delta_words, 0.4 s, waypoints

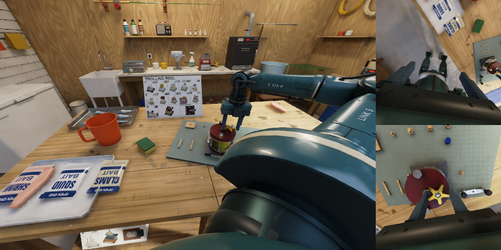R 195 332 462, -1 100 -1, 99 1 -12, 52. L -251 -20 116, 0 100 0, 68 0 74, 110. Base. Head -47 35. Camera 493, 0 57 82, 100 0 0

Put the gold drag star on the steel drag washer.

R left 1 down 1 away 1 cw 44 tipright 1 close 10 L right 0
